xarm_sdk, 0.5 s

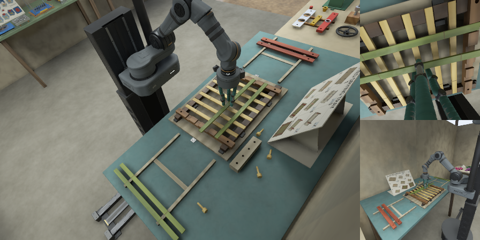R 469 173 64, -1 0 -100, 48 -88 0, 30. Base. Camera 897 -393 869, -53 33 -78, 70 69 -18
arm.set_servo_cartesian([469.0, 173.0, 63.8, -179.9, 0.6, 28.7])
arm.set_gripper_position(197)
base.move(0.0, 0.0, 0.0)

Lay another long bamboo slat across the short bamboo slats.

arm.set_servo_cartesian([468.6, 203.6, 55.3, -179.8, 0.2, 30.1])
arm.set_gripper_position(132)
